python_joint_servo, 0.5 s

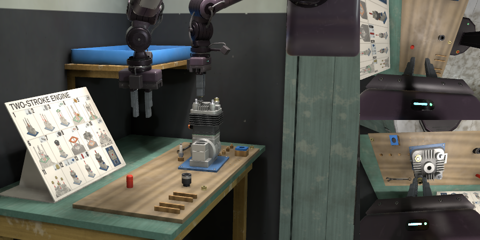R joints 108 49 -123 103 -69 7 -41, 473 -257 249, 0 0 -100, -5 100 0, 12. L joints 102 28 -120 90 -60 13 -114, 521 118 233, 1 -11 -99, -100 -5 0, 26. Torso joints 859. Base. Camera -92 1473 475, 34 -92 -17, -94 -35 0
right.servo_j([1.887, 0.852, -2.149, 1.804, -1.201, 0.122, -0.708])
right.gripper.move(0.012)
left.servo_j([1.782, 0.489, -2.092, 1.573, -1.046, 0.227, -1.991])
left.gripper.move(0.026)
torso.move(0.859)
base.move(0.000, 0.000, 0.000)

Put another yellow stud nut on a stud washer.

right.servo_j([1.866, 0.854, -2.154, 1.800, -1.177, 0.104, -0.712])
right.gripper.move(0.000)
left.servo_j([1.781, 0.488, -2.092, 1.572, -1.046, 0.228, -1.992])
